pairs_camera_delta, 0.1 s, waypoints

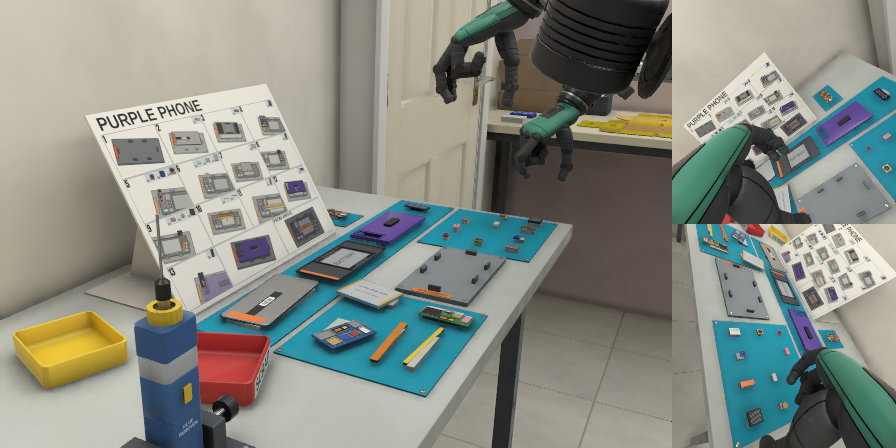R 386 -89 1270, -1 95 31, -96 8 -27, 42, tips 15 6 123, 15 81 113, 6 44 74, -10 40 67, -22 39 60. L 209 -188 995, -1 95 31, 87 16 -46, 70, tips 15 -4 124, 24 -90 126, 6 -90 125, -10 -40 66, -21 -39 60. Base. Camera 1263, 1 -95 -31

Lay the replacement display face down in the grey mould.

R: position x=+0 y=-1 z=+0 rotation rx=+0.3 ry=+0.4 rz=-0.1 grip=-11 thumb thumb_x=+0 thumb_y=+10 thumb_z=-16 index index_x=+0 index_y=-3 index_z=-6 middle middle_x=+0 middle_y=+0 middle_z=+0 ring ring_x=+0 ring_y=+0 ring_z=+0 little little_x=+1 little_y=+0 little_z=+0 | L: position x=-45 y=+34 z=-8 rotation rx=+0.0 ry=+0.2 rz=+0.1 grip=-9 thumb thumb_x=+0 thumb_y=-9 thumb_z=+0 index index_x=+0 index_y=+3 index_z=+0 middle middle_x=+0 middle_y=+2 middle_z=+0 ring ring_x=+0 ring_y=+0 ring_z=+1 little little_x=+0 little_y=+0 little_z=-1 | base forward=+0 left=+0 turn_left=+0.0
